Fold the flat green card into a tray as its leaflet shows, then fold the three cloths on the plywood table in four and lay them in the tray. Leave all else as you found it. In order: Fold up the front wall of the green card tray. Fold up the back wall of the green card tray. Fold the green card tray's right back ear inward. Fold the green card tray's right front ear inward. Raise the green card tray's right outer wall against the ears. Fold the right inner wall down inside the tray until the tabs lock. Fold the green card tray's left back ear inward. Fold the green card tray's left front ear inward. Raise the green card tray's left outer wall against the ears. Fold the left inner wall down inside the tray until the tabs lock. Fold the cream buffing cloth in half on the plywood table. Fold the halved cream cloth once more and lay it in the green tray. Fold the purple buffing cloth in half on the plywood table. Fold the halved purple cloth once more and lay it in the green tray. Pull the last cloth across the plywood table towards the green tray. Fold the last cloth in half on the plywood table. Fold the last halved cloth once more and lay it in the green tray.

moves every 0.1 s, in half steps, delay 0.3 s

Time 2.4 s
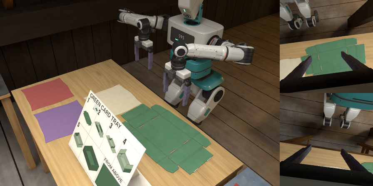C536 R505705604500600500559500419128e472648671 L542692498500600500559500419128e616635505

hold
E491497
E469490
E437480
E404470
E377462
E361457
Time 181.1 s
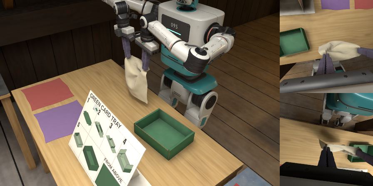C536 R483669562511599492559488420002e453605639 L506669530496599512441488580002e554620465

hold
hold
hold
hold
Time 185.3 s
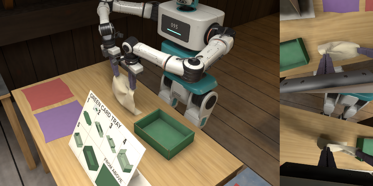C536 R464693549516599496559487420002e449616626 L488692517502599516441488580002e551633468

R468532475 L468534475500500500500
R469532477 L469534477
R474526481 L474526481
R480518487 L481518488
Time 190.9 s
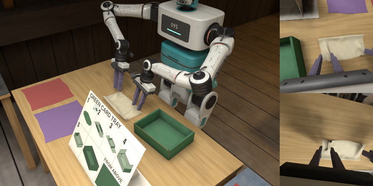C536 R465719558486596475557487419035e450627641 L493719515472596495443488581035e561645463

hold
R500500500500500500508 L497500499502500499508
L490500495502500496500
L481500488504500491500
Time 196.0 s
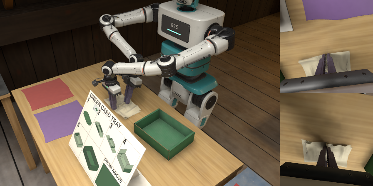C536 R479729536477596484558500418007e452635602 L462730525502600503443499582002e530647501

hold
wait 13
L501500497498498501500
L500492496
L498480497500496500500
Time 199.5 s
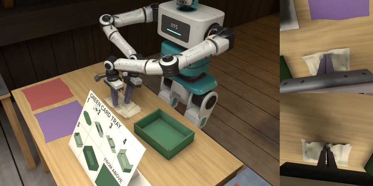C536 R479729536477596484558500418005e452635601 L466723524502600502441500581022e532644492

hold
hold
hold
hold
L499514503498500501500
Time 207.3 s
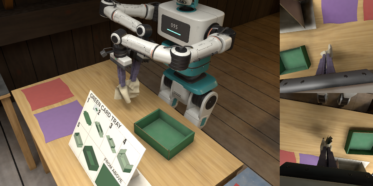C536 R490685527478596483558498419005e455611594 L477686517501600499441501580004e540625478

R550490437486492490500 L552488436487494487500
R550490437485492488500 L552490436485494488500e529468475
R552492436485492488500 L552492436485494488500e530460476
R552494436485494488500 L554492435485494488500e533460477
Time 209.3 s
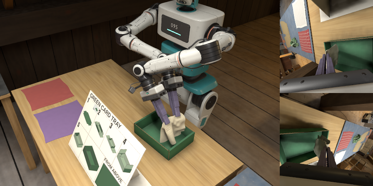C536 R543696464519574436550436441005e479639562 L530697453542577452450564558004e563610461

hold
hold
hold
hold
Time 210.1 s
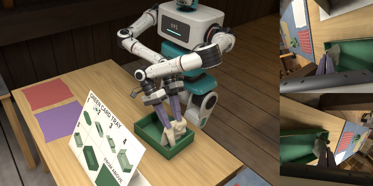C536 R543699463519574435550436442005e479641562 L531700453542577452450564558004e564613460

hold
hold
hold
R498508501 L498508501
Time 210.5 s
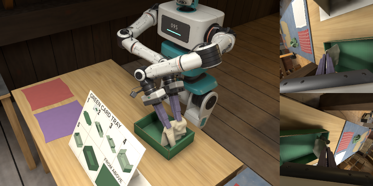C536 R543699463519574435550436442005e479641562 L531700453542577452450564558004e564613460

R496518505 L496518505
R490526511 L490526511
R486528516501500502500 L486530516501500502500
R481528522504500502500 L481530522504500502500
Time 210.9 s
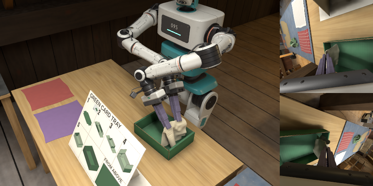C536 R543701464519574435550436442005e479642562 L530702453542577452450564558004e563614460

R478528526505500504500 L478528526505500504500
R478528526508500505500 L477526527506502506500
R478528526509500506500 L478528526508502509500
R478528526510500508500 L478528526511500510500
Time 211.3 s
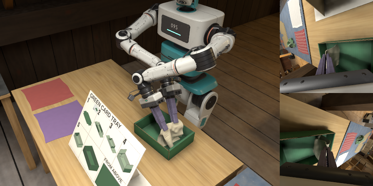C536 R539707468518575437551438440005e476644565 L526708458541578454449562559004e558618462

R478530526511500510500 L478530526511500510500
R478530526511500510500 L478530526510500508500
R477530524511500510500 L478530526511500510500
R477530524511500510500 L480532524512500511500
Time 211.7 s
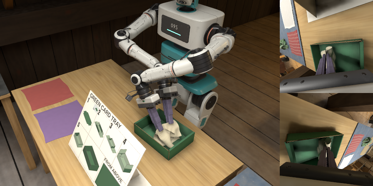C536 R534713474513581442554445436005e475644566 L522714463536584459445554564004e557621463

R479532523514500510500 L481532522512500511500
R482534523515500512500 L480534524514500510500
R482534521513500513500 L481534522514500510500
R485528517511500510500 L485528517511500510500
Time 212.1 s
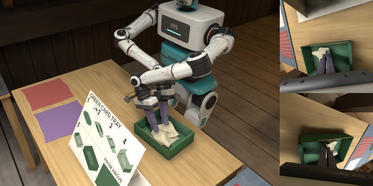C536 R529720479507586450558455432005e475643566 L517721468530589466442545568004e557625463

R491520513509500506500 L490520511508500509500
R495510508 L494510506
hold
hold
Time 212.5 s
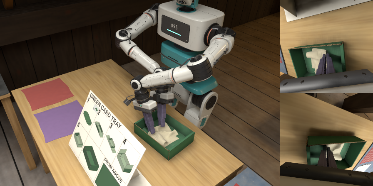C536 R526726483501590457561465429005e477643565 L514727472523594474439535571004e558628462

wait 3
R499502498
hold
R500502500
R500502500
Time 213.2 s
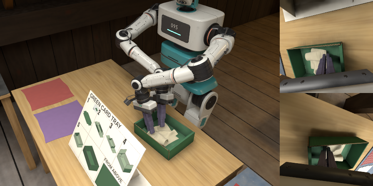C536 R526727483500590457561466429005e477643565 L513727473523594474439534571004e558629462

hold
hold
R498498501500500500523 L501502502502500499524
R498494501 L499498503
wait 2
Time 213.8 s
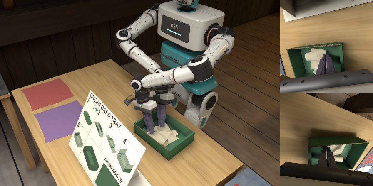C536 R526727484500590457561466429005e477643565 L513727473523594474439534571004e558629462

hold
hold
hold
hold
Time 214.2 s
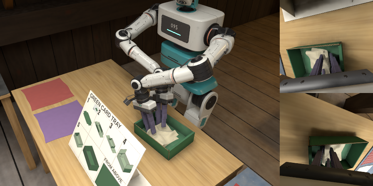C536 R526726484500590457561466429028e476643565 L513727473523594475439534571028e558629462

R499492503 L499492503
R496484505 L498484504
R493474507 L493474507
R492464510 L490464511
R489450512 L487450513
R485442517 L486442516
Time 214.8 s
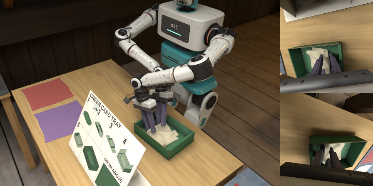C536 R525723485500590457561466429028e475641566 L512723474523594475439534571028e558627462

R486440516 L486440516
R487450513 L488448515
R493470507 L494470509
hold
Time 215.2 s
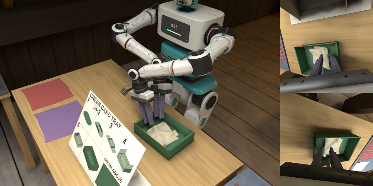C536 R522711488500590457561466429028e470634569 L510711477523594475439534571028e557621463

hold
hold
hold
R488498519503500501512 L493498504501502502512
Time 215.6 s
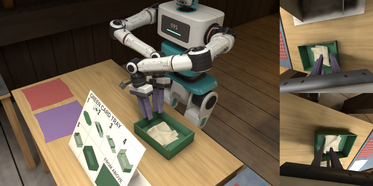C536 R521707489500590457561466429028e469631570 L509708478523594475439534571028e557619463

R476496541504502502500 L488496507504502502500
R462494564505502504500 L481492512506502506500
R456494580509502506500 L476490515509502506500
R451492588510504508500 L475490516509502506500
R451492590509504506500 L476490518509502506500e493494504
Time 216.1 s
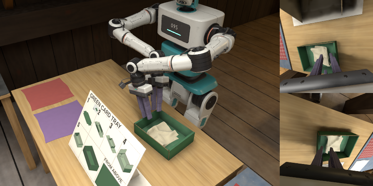C536 R518706495499591459561468428040e464629575 L507707479521595476439532573040e556619463

R448494590509502506500 L476492518509502506500e493494504
R444496587509502506500 L474492519509504506500
R440500581509504506500 L473498522507504507500
R435502577507504507500 L470500524505504508500
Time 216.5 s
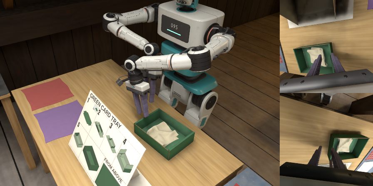C536 R505704516493593465561476425040e456624589 L501704483516597483439523576040e556618464

R431504574507504507500 L470504524505504511500
R428506574507504507500 L470504524505504511500
R430506573507504507500 L471504525504502510500
R430504573506504506500e495488593 L469504526504502510500
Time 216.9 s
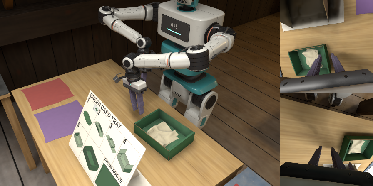C536 R493704531488594469560482422040e450622607 L495704488510599487440517578040e554619465

R427504572506504506500e503488591 L468506525506504510500
R424506567507502507500 L466506524506504510500
R418508554505502508500 L456508523503504512500
R409510536504504507500 L443510522498506515500
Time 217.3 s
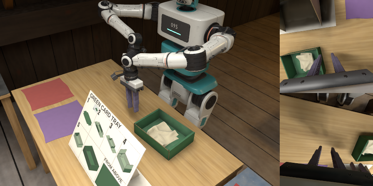C536 R478705547483595473559488420040e449620628 L489705493502599490441510580040e552621467

R407510509503504508500 L431512518496510519500
R404512487501504509500 L423512513492510521500
R402514477501504509500e497496483 L419514511490510521500
R403514474501502509500 L416514513490510521500
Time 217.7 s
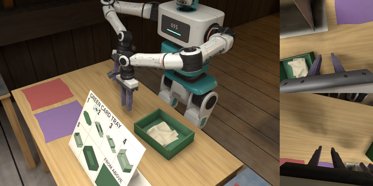C536 R459707558478595477557493418040e451621641 L478707498492599491444503583040e547623470

R404512471499502510500 L416512513491510523500
R405512470499502510500 L419514511491510523500
R407516469500502507500 L421516505490510521500
R409522468499502506500 L421522498491508520500
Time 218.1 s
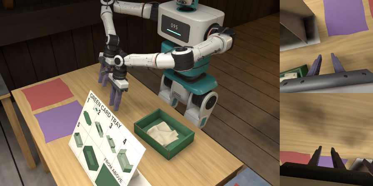C536 R438710553471593478556497417040e450621637 L460710501476596485450501587040e540627478

R416532461 L424530484494504516500
R424538455 L431538473495502510500
R442534461499500503500 L445534473497500507500
R460524474 L463524479498500504500
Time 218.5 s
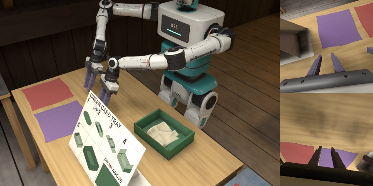C536 R417715546467592478555500417040e448625628 L442714502462591481455500590040e534633487

R481512486 L481512488
R496504493 L492504495499500503500
L499500498
hold
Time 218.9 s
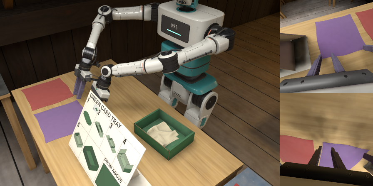C536 R406721539466592478555500417040e448629619 L432721497459589479456500590040e530639495

R500500500
R497508495 L493508497
R494518490 L487518494
R493526488 L490528495
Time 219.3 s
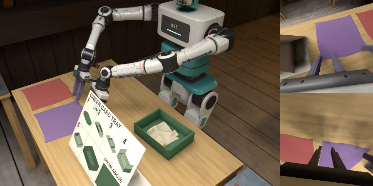C536 R406721538466591478555500417040e448629619 L432721496458588479456500590040e530639495

R493528493 L492528495
R495526496 L495526496
R497520499 L496518498
R500514500 L499514498
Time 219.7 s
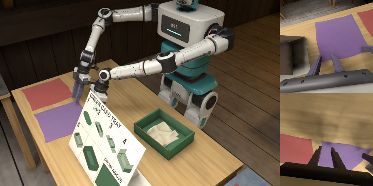C536 R405726536466591478555500417040e449632615 L430725495458588479456500590040e529644500

R500510500 L500510500
R500506500
L498504501
R500506500 L498504501
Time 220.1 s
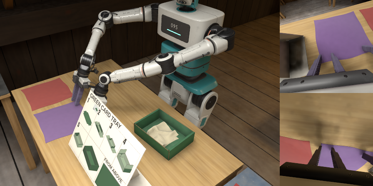C536 R404729536466591478555500417040e449634614 L429729495458588479456500590040e529646503

hold
R500506500500500500495 L500504500500500500495
R502508499
R503510498502500499495 L498506504500500500495
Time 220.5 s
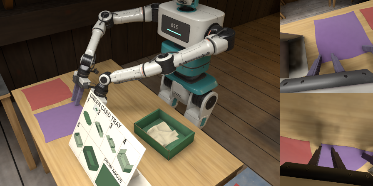C536 R404729536466591478555500417040e449634614 L429729495458588479456500590040e529646503

R506510494 L497506507502500499495
R507510493502500499495 L496506509
R509510492499500498500 L495506508502500499495
R509510492499500498495 L495506508
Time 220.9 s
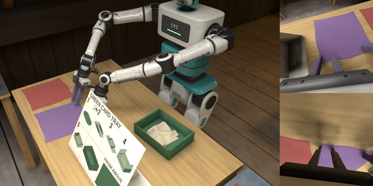C536 R404729535466591477555500417035e449634614 L429729495457588479456500590030e528646504

R507510493498500497500 L497506507503500501495
R507510493497500495495 L497506507504500502500
R506510494497500495500 L498506504506500501495
R505510497495500496495 L497506507507500503500
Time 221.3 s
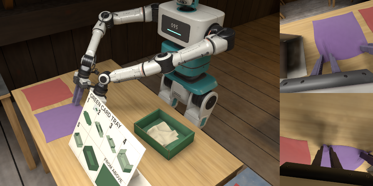C536 R405729533466591477555499416026e449635613 L428729497458588480456500590021e528647506

R505510497495500496500 L498506504507500503495
R506510498497500495495 L499506503506500501500
L499506503504500500497
R503510501498500497496
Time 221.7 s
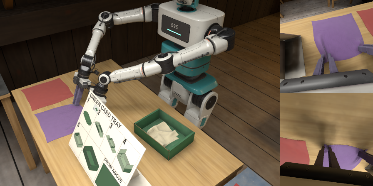C536 R406729532467591474555495416016e449635614 L427729498456588482456496590011e528647504

L500506500500500500497
R503510501502500499497
R501510502502500499500e500496493
L501506497
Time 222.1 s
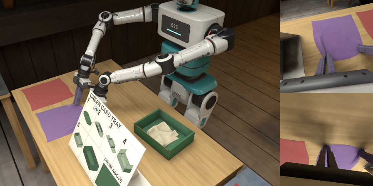C536 R406729532469591472555493417007e449635615 L427729498455588484456494590003e529647503

L501506497502500499497
R500510504502500499497
hold
L501506497499498498504
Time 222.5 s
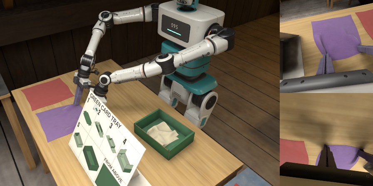C536 R406729532469591472555493417002e449634614 L427729498455588484456494590002e529647503

R503500505501502497504 L504498500500498500500
R510486508501504497500 L512484504
R523470514501502497500 L525468510503496498500
R538456526501500494500 L543460523506494494500
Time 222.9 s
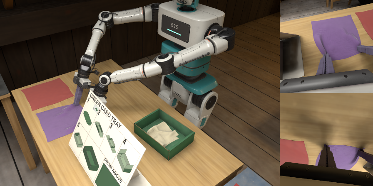C536 R407729532469591472555493417002e449634614 L427729499455588484456493589002e529646502

R546456532502498492500 L551458532506494494500e517448449
R547460534502498492500 L555460534506494494500e515450457
R549460533504498491500 L555460534507494493500
R552460533504496491500 L554460532506494491500
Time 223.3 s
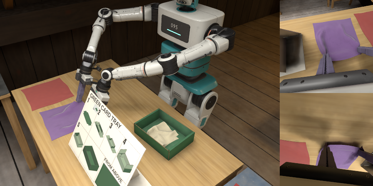C536 R413722536472592472554491416002e448629622 L434722503457589485453491588002e532638491

R552460533504496491500 L555460531506494491500
R551460532505496490500 L555460531506496491500
R551460529506496491500 L555458531506496491500
R551460529506496491500 L554460530506494491500
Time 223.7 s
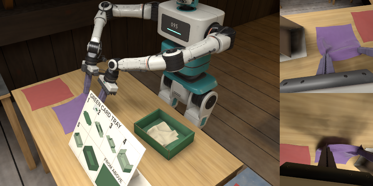C536 R424713543478594473555489417002e449623632 L445713510461591488449490585002e536629483

R553458531505498492500 L555460531506496491500
R551458529505498492500 L554460530506496491500
R553460528506496491500 L556460529505496492500
R554460522506496491500 L558460525505498492500
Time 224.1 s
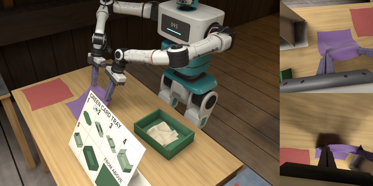C536 R435704549485596476557489418002e450619639 L457704517466594491445488583002e539623479

R557458519505498492500 L559458519505498492500
R559460515505498492500 L560458516506498491500
R560460512506498491500e506476501 L561460514505500490500e523468483
R561460514506498491500 L560462512504500491500
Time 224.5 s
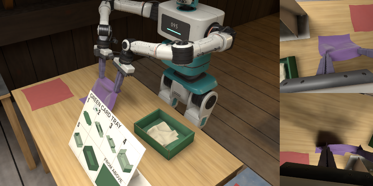C536 R447695555491597479558488419002e452616643 L470695523471596494443488581002e543617475

R561460514505498492500 L562460513505500492500
R560460512505498492500 L562458513505500492500
R561460511507496493500 L562460513505500492500
R562460513507496493500 L562462513506500491500
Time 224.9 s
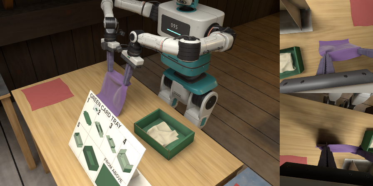C536 R462685558497598483558488419002e453611644 L485685526477597498442488580002e549611471

R562462513505498492500 L563464514506502491500
R563466514505500492500e505474492 L563466514504502491500
R555472512506500494500 L555470512503500493500
R541478509504498495500 L541478509503500493500
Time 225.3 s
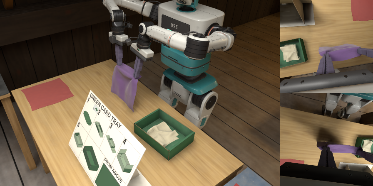C536 R474677561501599486559488420002e453607642 L497677529481598502441487580002e555606467

R524488504 L524490504
R508496502501500497500 L508496502
R500500500
hold
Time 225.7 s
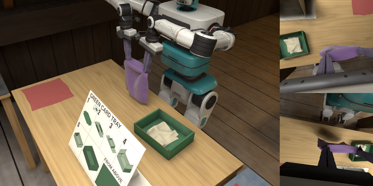C536 R484671563505599489559488420002e454603640 L508671531486599504441488580002e558604466

hold
hold
hold
hold
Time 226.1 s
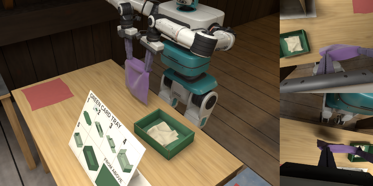C536 R485671563506599489559488420002e454603640 L508671531486599504441489580002e558604466

hold
hold
hold
hold
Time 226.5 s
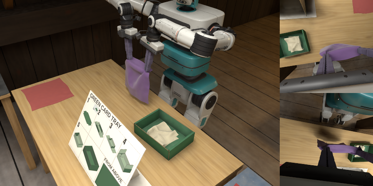C536 R485671563506599489559488420002e454603640 L508671531486599504441488580002e558604466

hold
hold
hold
hold
